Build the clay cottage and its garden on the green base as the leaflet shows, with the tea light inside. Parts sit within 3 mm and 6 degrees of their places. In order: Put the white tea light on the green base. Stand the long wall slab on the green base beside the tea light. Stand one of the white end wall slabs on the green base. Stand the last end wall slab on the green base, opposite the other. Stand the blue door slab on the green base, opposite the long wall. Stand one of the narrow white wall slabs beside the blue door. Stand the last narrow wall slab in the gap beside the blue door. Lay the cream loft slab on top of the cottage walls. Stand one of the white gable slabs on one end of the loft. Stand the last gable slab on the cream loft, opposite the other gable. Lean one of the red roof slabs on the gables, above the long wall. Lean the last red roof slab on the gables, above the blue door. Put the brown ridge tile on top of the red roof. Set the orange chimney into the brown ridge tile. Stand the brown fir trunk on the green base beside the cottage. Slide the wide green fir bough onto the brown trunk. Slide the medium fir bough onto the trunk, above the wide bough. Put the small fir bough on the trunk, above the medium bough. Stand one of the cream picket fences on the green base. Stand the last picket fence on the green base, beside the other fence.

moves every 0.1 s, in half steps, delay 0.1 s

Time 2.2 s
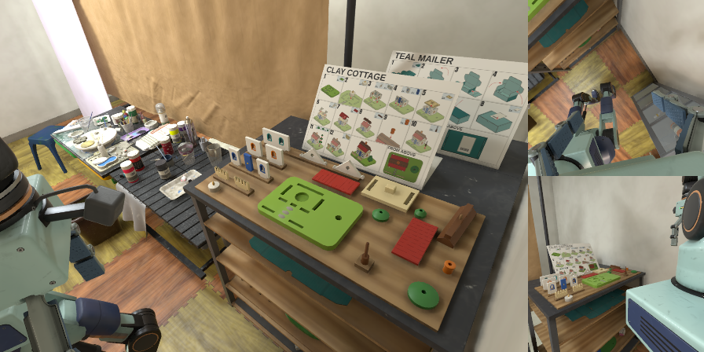C538 R439581292500600500545501411138e366471318

hold
B503499500
B511495500
B521489500
B532484500
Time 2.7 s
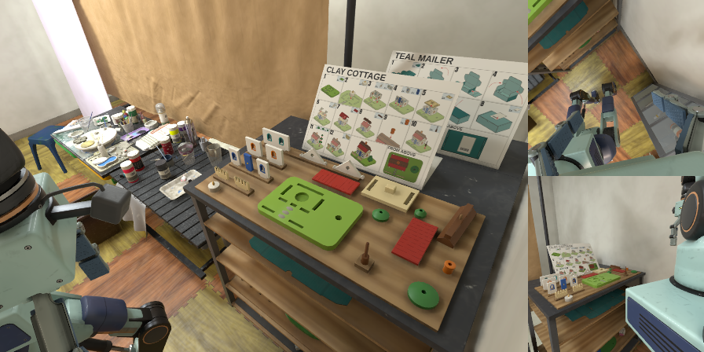C538 R444581292500600500545500411138e371471318

B541480500
B549476500
B554474500
B557472500
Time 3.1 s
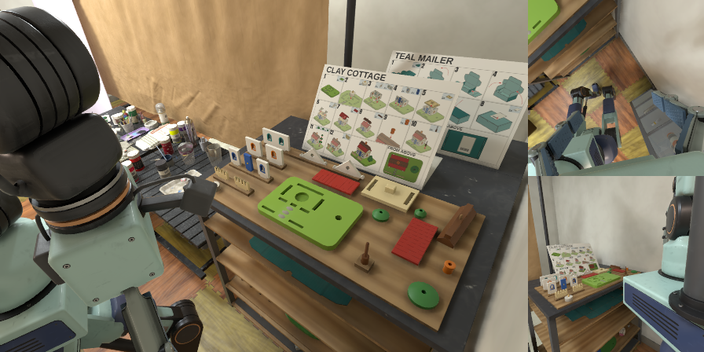C538 R467581292500600500545500411138e394471319

B558471500
B557472500
B554474500
B549476500
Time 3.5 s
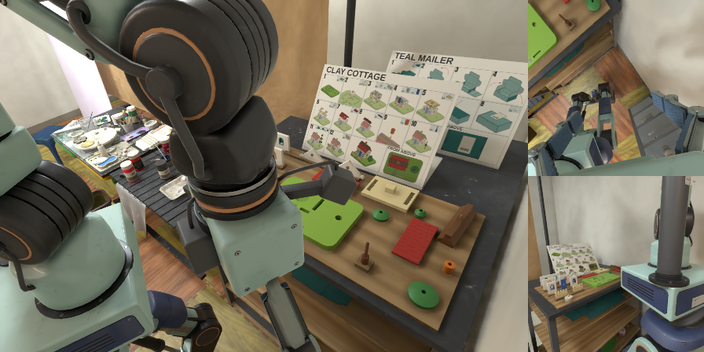C538 R495581292500600500545501411138e422471319

B542479500
B533484500
B524488500
B514493500
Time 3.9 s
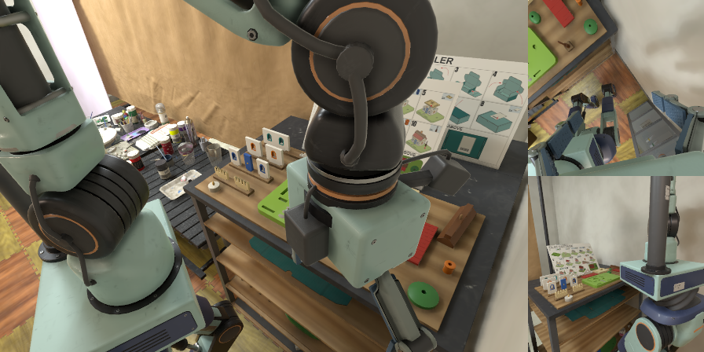C538 R512581292499600500545501411138e439471319

hold
hold
B500500500
R500508500e500508500
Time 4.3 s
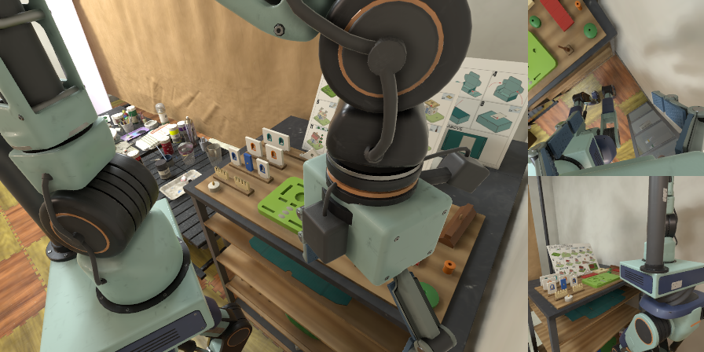C538 R513581292500600500545501411138e440471319

R503524500e500524500
R500538500e502538499
R500544500e502542499
R500546500e503542500
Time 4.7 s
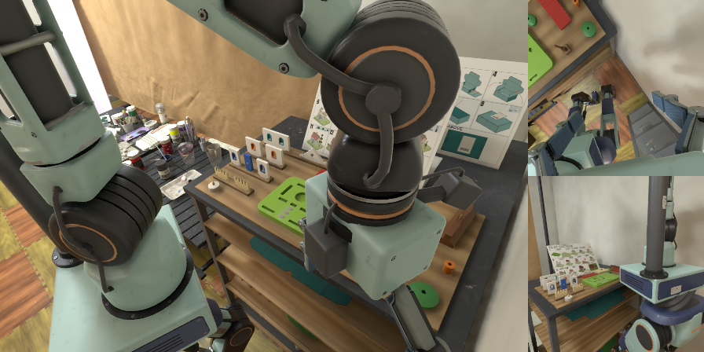C538 R514590292500600501545501411138e441478319

R500536500e498540501
R500520500e496528501
hold
hold
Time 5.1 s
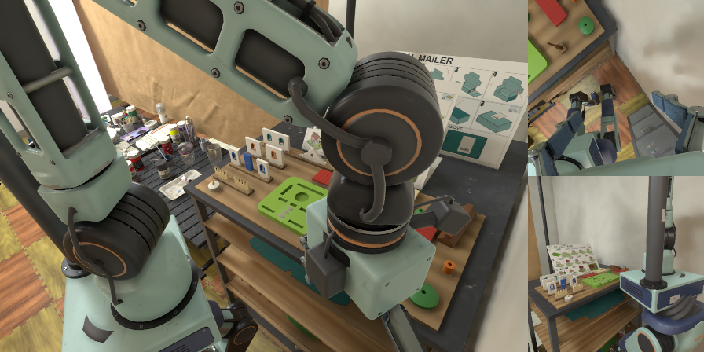C538 R514593292500600500545500411138e440484319

hold
hold
R501502504
R505502529
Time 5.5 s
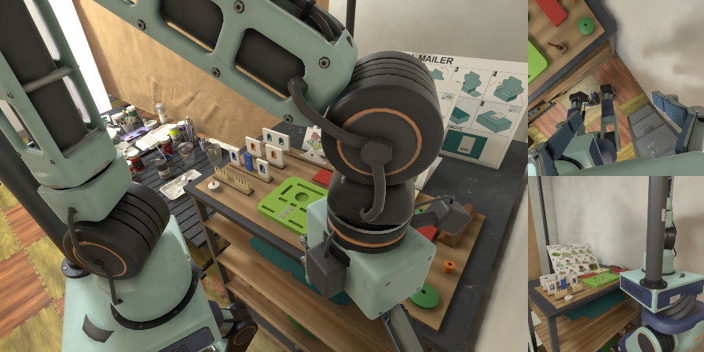C538 R514594293500600501545501411138e441483319

R514502558500498500460
R532502577500498500460
R551502585500498500460
R559502589500498500460
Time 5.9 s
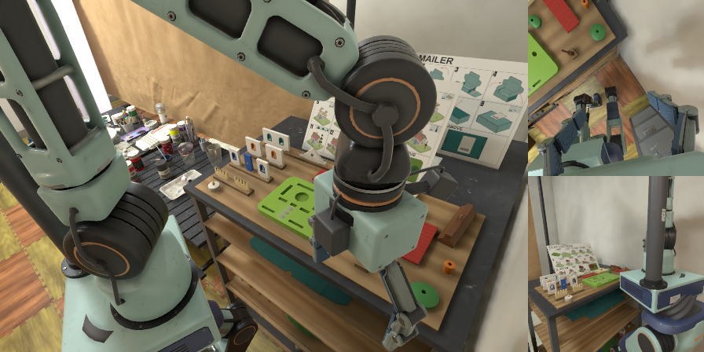C538 R520594308499600500546500411114e444483320

R554502593502500499460
R538502598502500499460
R520502602502498499469
R499502604
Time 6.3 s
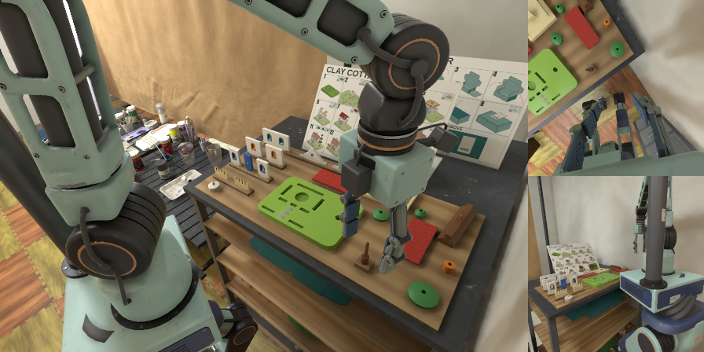C538 R529594329499600499546500411056e451484322

R483502603502498499500
R468500600
R458500598503498500500
R449502595503498500500
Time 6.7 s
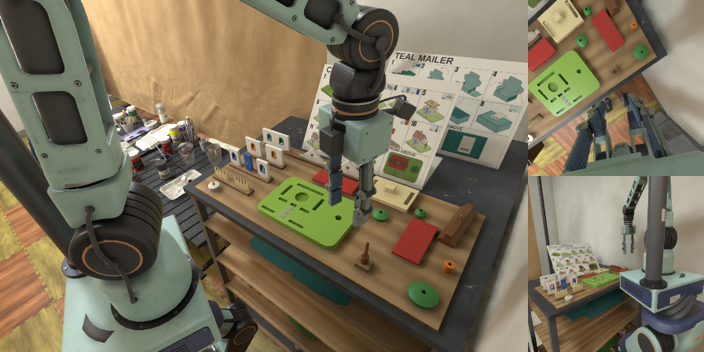C538 R521595354500600499548500412054e449484324

R443502589503498500500
R439502587
R440502585501498502500
R446504590501496502500
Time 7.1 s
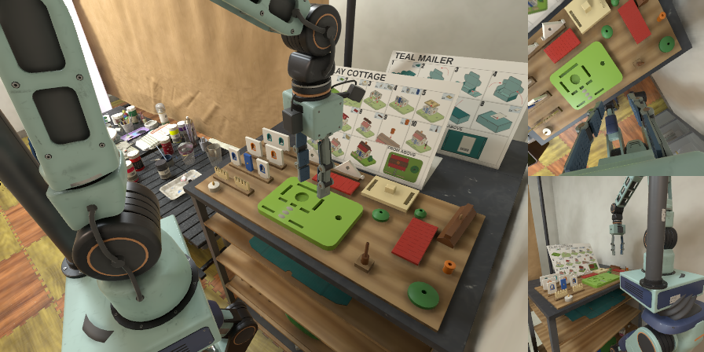C538 R507595373500600499549500413054e446484326

R456506589
R472516571
R482526551
R471528541503498500500
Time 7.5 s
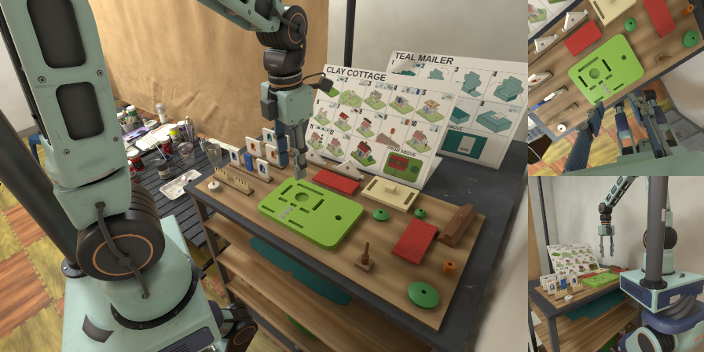C538 R502598386500600499550500413054e451485330

R450522543
R431520551
R421524558500498500500
R418528561
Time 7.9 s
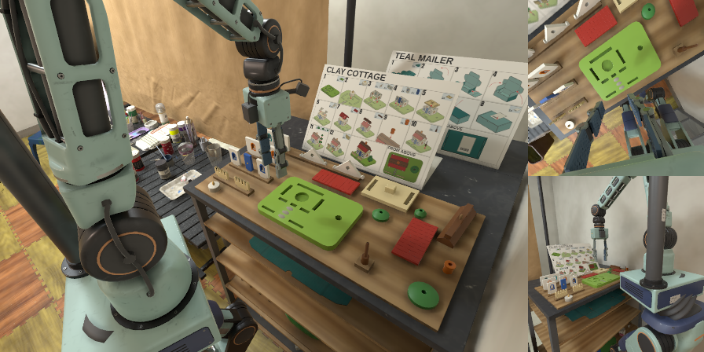C538 R486604398500600499551499414054e451485334

R415526563501498502500
R415526563503496500500
R415526563
R417526562501498502500
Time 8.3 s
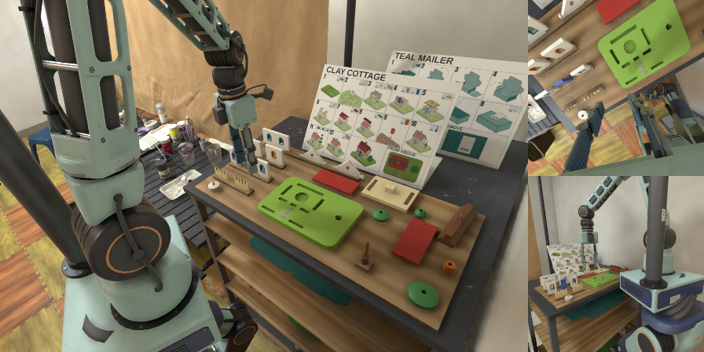C538 R469609410501600500552499415054e454487342

R415526563
R417532562501498502500
R418538561501496502500
R429548555
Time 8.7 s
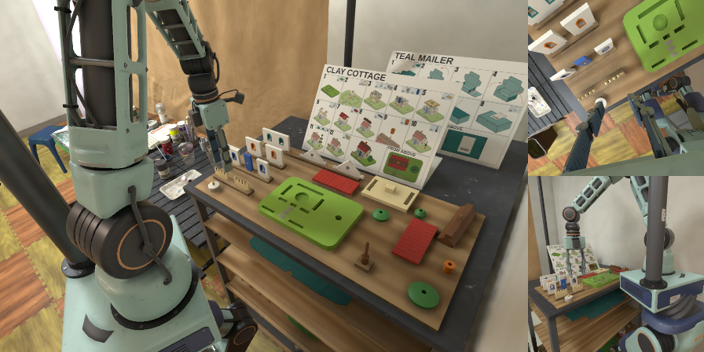C538 R451616424500600499554499416054e456492355

R440560546
R458568531503498500500
R480560514e508528542
R493536503
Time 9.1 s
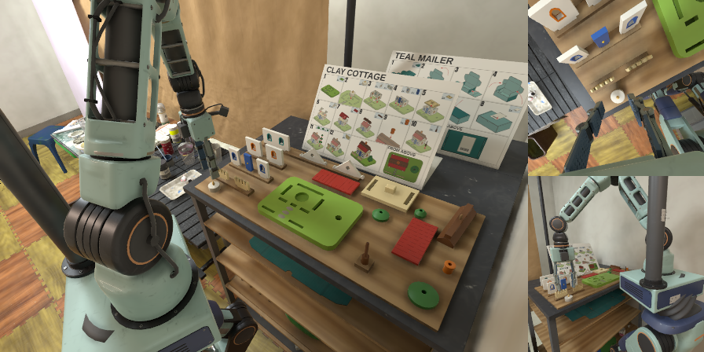C538 R441630431501600499555499417054e456500369

R500512500501500502500
hold
hold
hold
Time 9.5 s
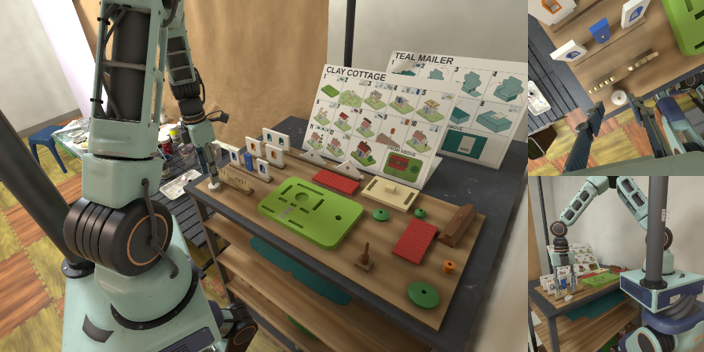C538 R441631431500600500555500417054e457500370

R505502493
R508510488
R507528492
R502542496
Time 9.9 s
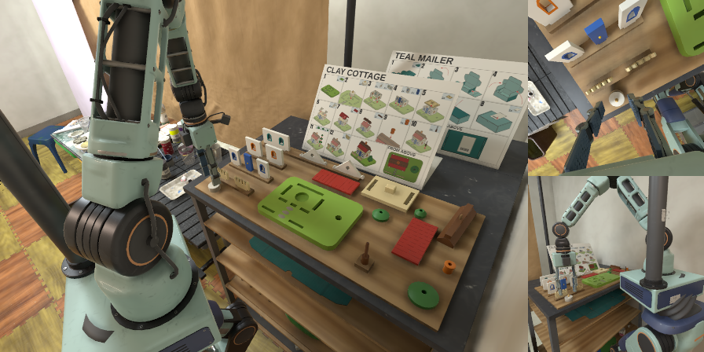C538 R443636429500600500555500417054e458501371

R499534498
R500516500
R500506500
hold
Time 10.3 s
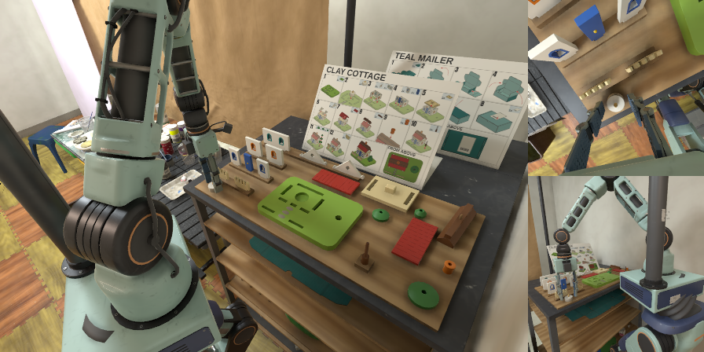C538 R442639429500600500555500417054e458503374

hold
R500500500501500502460
R500500500501500502460
R500500500500500500460
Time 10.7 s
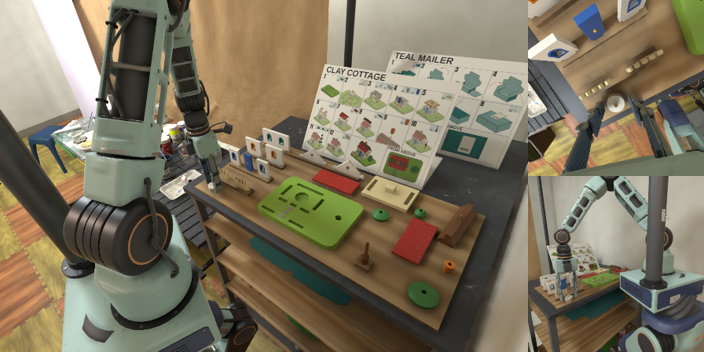C538 R442639429499600500555501417046e458503373

R501500502500500500460
R501500502500500500463
hold
R500496500
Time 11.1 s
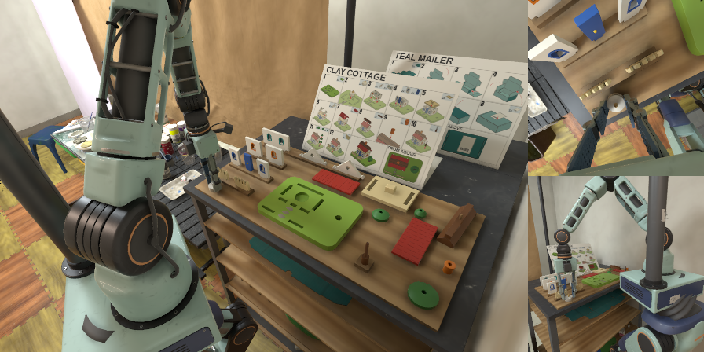C538 R443639429499600500555501417036e458503373

R502470499500502500500
R507444497500506500500
R531434488498510501500
R558440479498514501500
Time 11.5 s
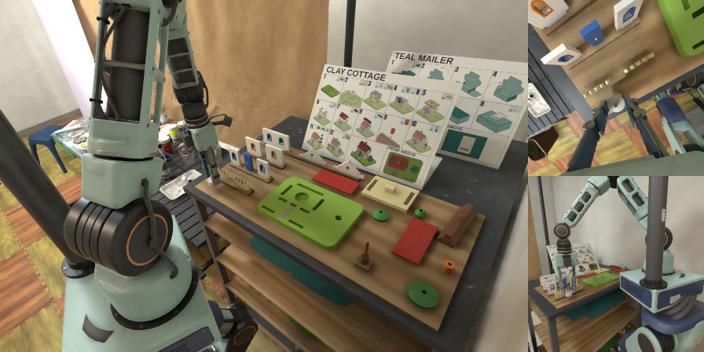C538 R445629428499600501552501414036e458498366

R583458472498518501500
R596478466499520498500
R602494464499522498500
R604502463499522498500
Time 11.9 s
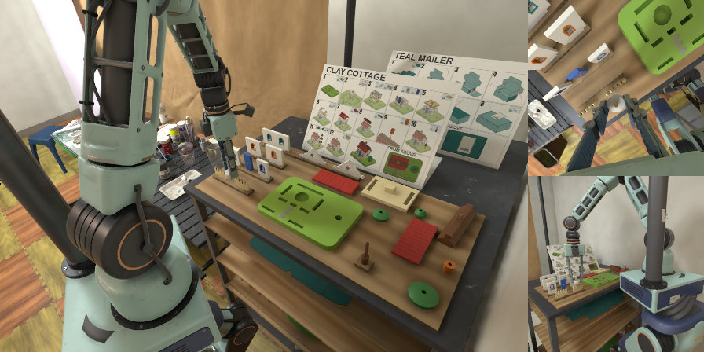C538 R468624420499600500536501407036e462494356

R605504464499522498500
R603502466499522498500
R605502464500522500500
R602504464500522500500
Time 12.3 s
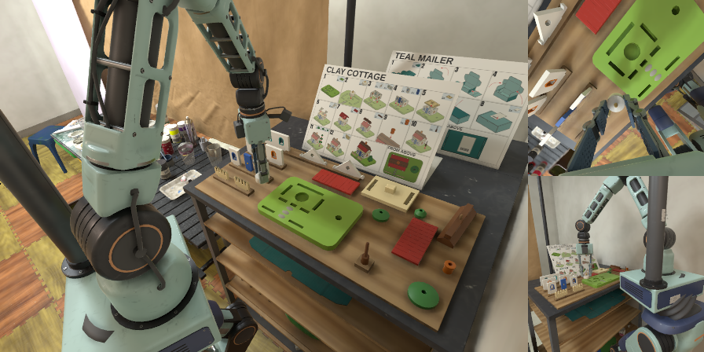C538 R488624414499600500522500403036e469495352

R602510464499522498500
R596518466499520498500
R570534475499514498500
R540544486500510497500
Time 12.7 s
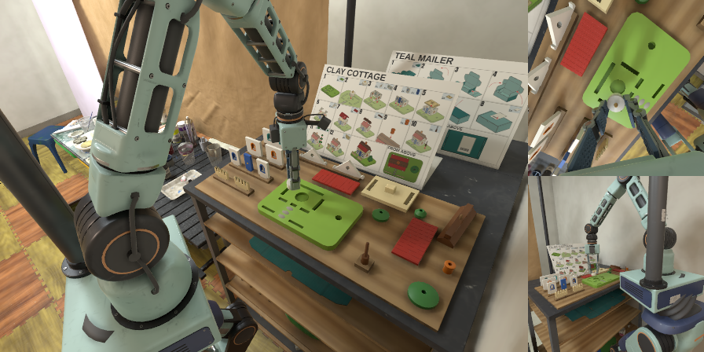C538 R507628407498600500508500400036e477498352

R516530495500506497500
hold
hold
R498500501
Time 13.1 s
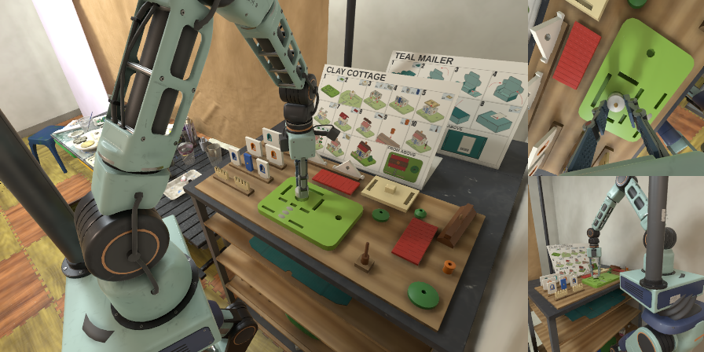C538 R510632406499600500505500400036e479500353

hold
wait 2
R500502500
R500504500
R500508500
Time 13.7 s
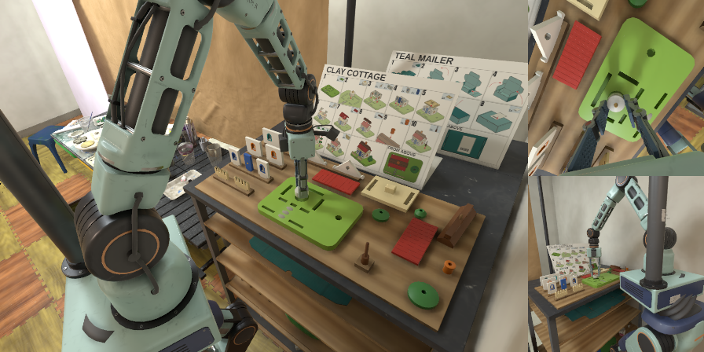C538 R510633406499600500505500400036e479500353

R500510500
R500510500
R500510500
R500512500e510506500
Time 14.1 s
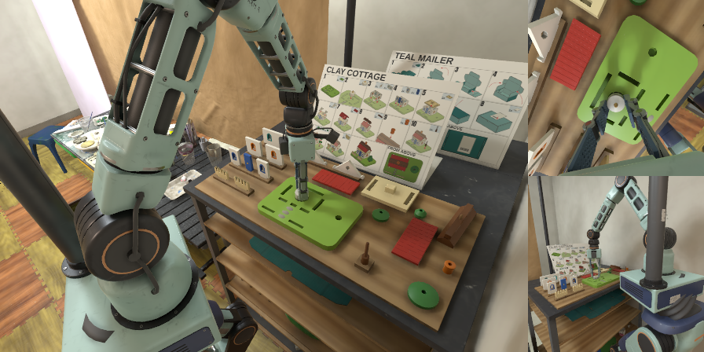C538 R510635406499600500506500400036e480501354

R500512500
R500512500
R500510500
hold
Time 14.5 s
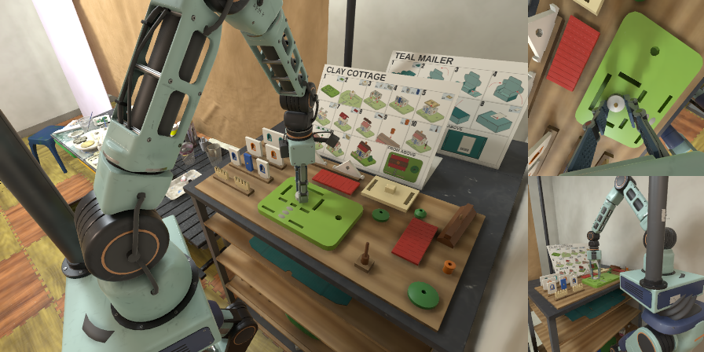C538 R510637406499600500505500400036e482502355

hold
R500504500500500500513
hold
hold
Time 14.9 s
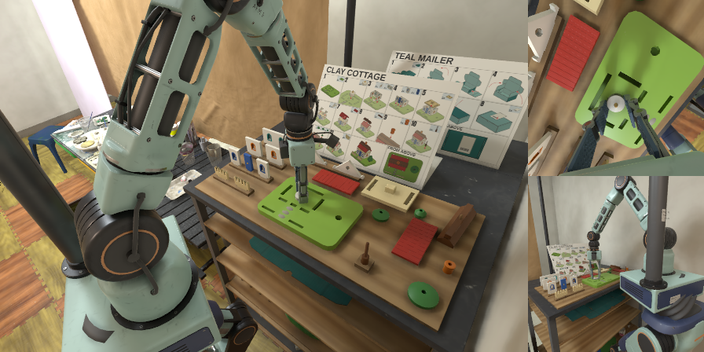C538 R510638406499600500505500400048e482502355

hold
R502486499
R500460500
R498440514500506500500
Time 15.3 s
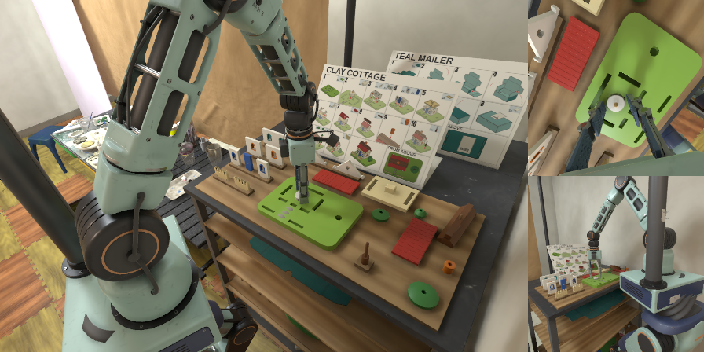C538 R510632406499600500505500400049e480500353

R492436538500514500500
R487448564500520500475
R482464586498524501500
R481480595498528501500
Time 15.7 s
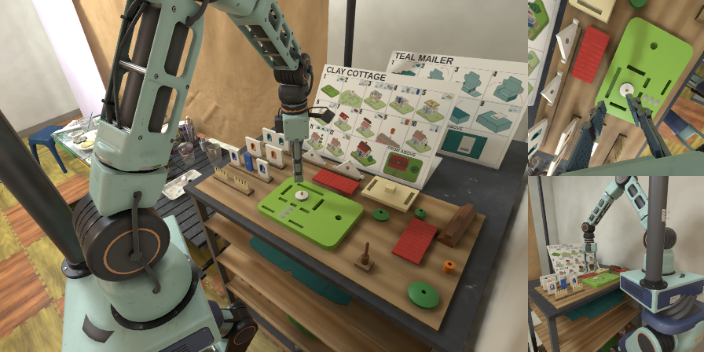C538 R506622422499600500489499401030e476500356

R481486598500530500500
R478486600502530499500
R479488599502530499500
R481488600500532500500
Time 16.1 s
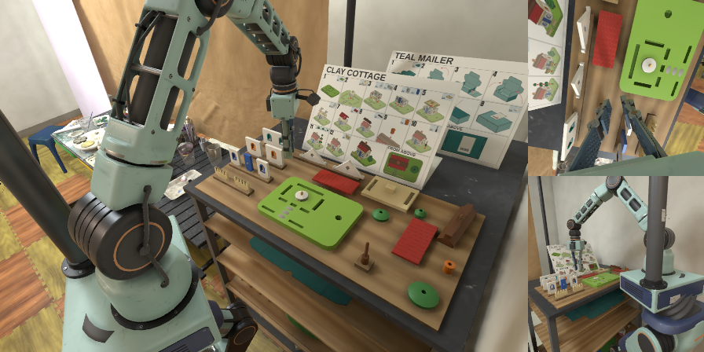C538 R502619441499600499469499405024e474507370

R482488599500530500500
R479486602503530500500
R479488599503530500500e494556559
R481492598502528499500e493568565
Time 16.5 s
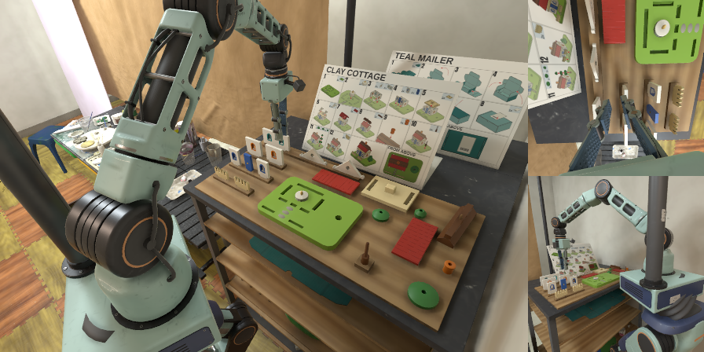C538 R497616465498600499445499416024e472518384

R481502598502526499500
R484516579502520499500
R490532549502514499500
R499534524503510500500
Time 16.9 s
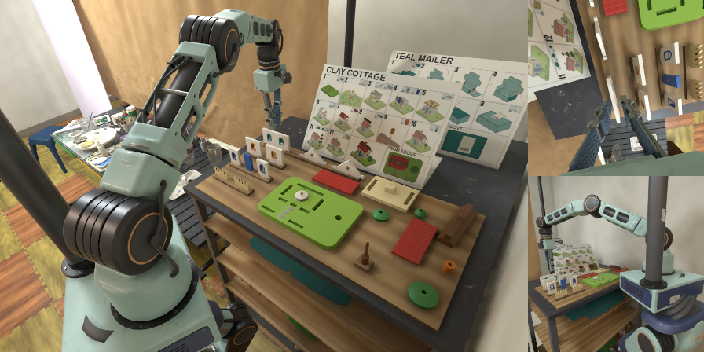C538 R494620479499600499434498425024e470535396

R500518510503504500500
hold
R500498500
hold
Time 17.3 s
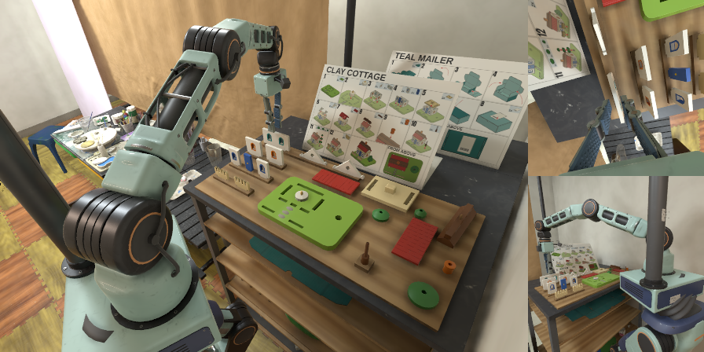C538 R494621480499600500433499425024e470537397

hold
R500514497
R500530497
R502538499
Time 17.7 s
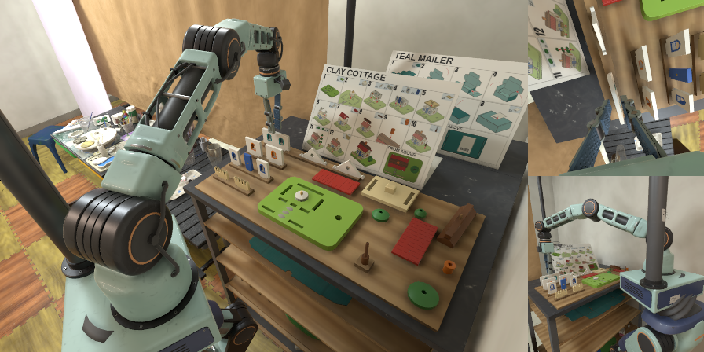C538 R494626479499600500433499425024e470537397

R502534499
R500522500502500499500
R500514500
hold
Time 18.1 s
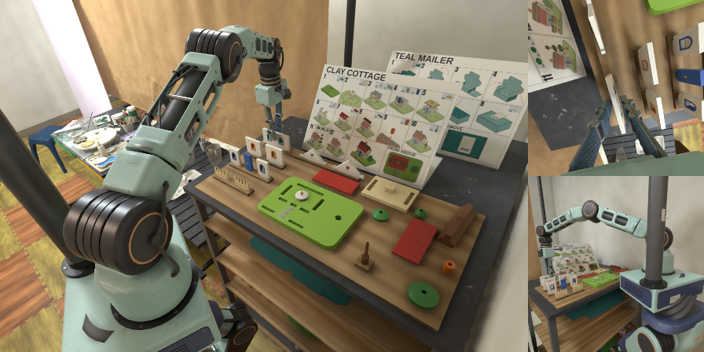C538 R494630480499600501433500425024e470538398

hold
R500500500500500500476
hold
hold
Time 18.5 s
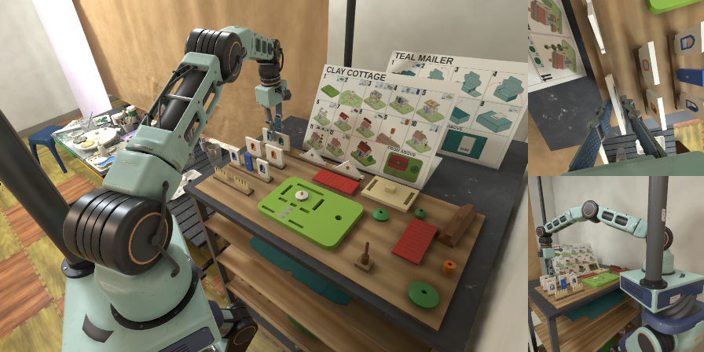C538 R494630479499600500433500425010e470538398

hold
hold
hold
R499496498
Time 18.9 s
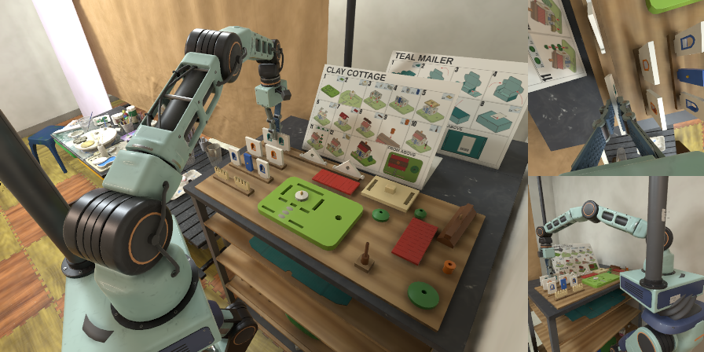C538 R494630480499600500433500425009e470538398

R500476497
R501448494
R506428479
R513424459
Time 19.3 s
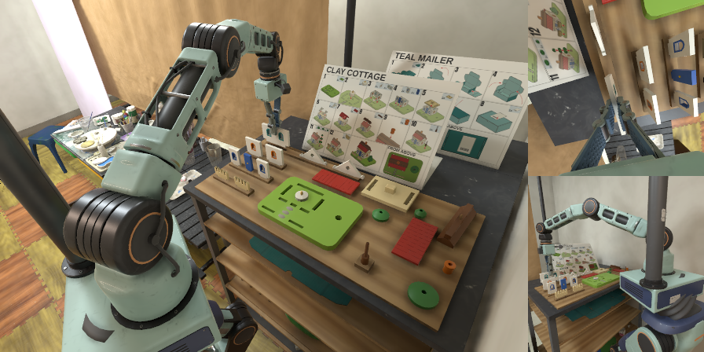C538 R495621477499600501433500425009e470532395

R523436436
R527452419
R530468409
R530478404
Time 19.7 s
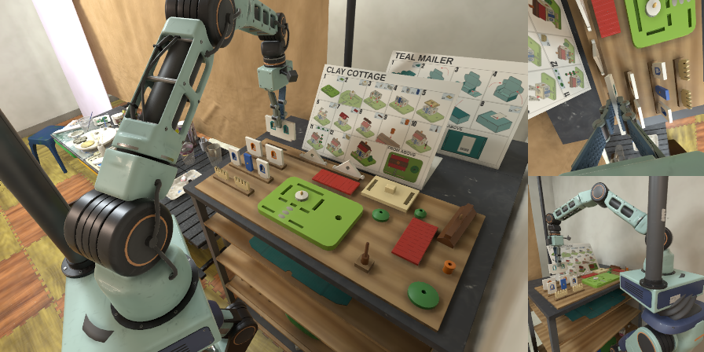C538 R501609458499600501433501425009e471515381

R532488400
R532494400e508452434
R532498402
R532500402
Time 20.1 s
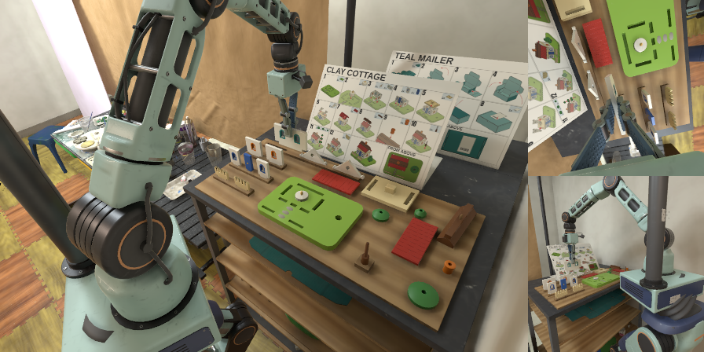C538 R508608439499600501433501425009e472503366

R532506402
R532516405
R529534418
R521552437
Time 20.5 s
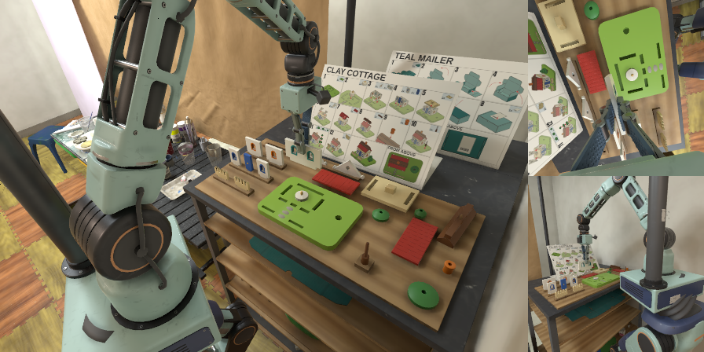C538 R514612419499600501433500425009e472498356

R513562462
R506558485
R502538496
hold
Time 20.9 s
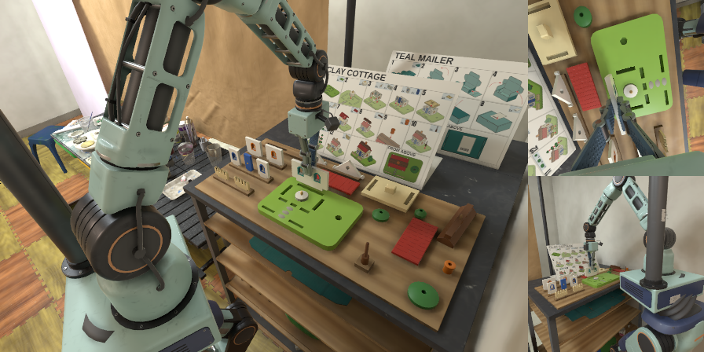C538 R516625414499600500433500425009e476500358

hold
hold
hold
R500502500
R500504500497500500500
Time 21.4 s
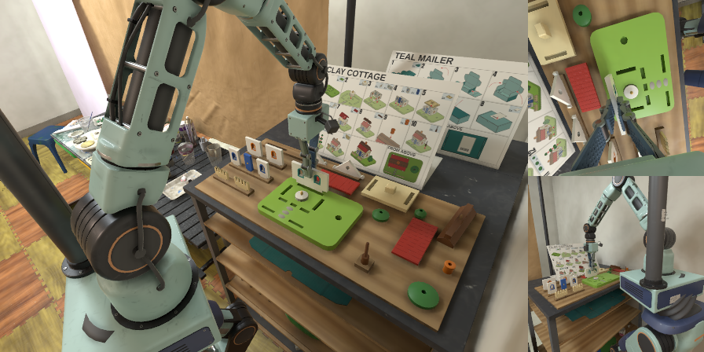C538 R516624414499600501433500425009e476500358

R500506500
R498508501
R500508500
R500510500
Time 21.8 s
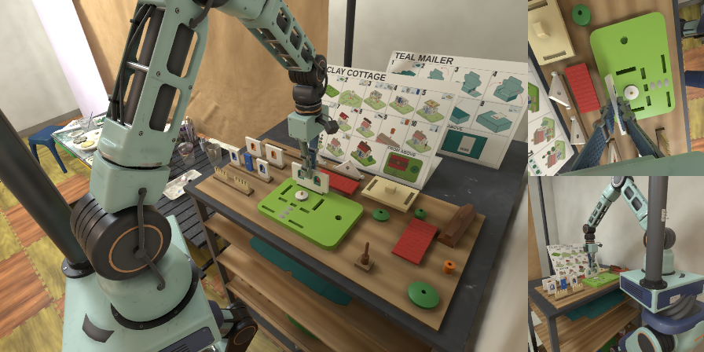C538 R516626414499600499433499425009e476501359

R500510500
R500512500
R500510500
R500508500
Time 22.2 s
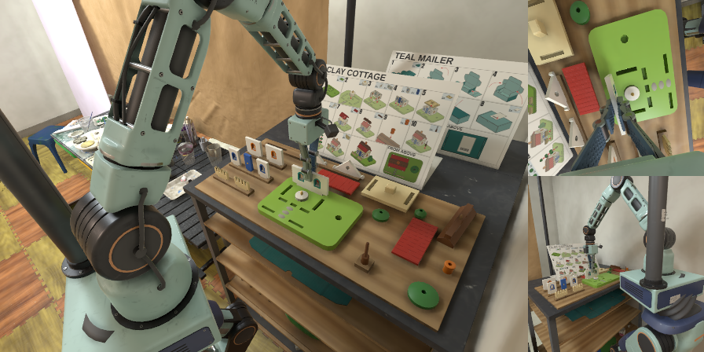C538 R516629414499600499433499426009e477502360

hold
hold
R500502500500500500511
hold
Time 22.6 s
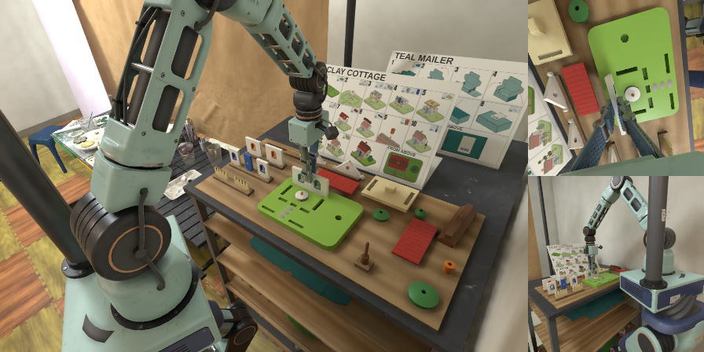C538 R516629414499600500433499425009e478502360

hold
hold
R500496500
R500472500
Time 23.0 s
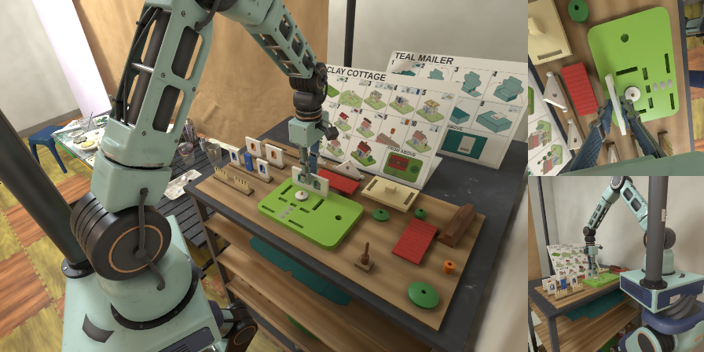C538 R516629414499600500433499425020e477502360

R500444500
R500420500
R498414501
R498436501
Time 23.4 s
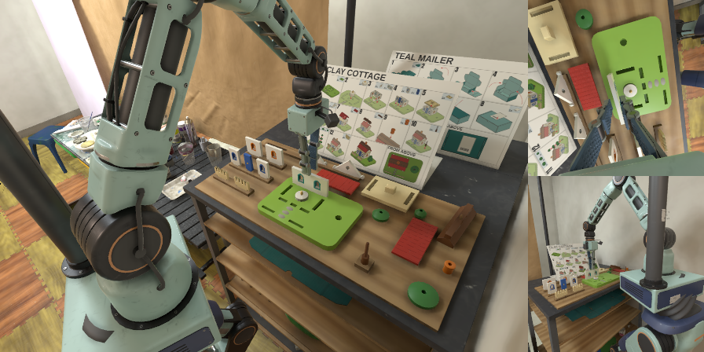C538 R516614414500600500433500425020e472497354

R500470500
R500514500
R501538502500500500500
R500532500
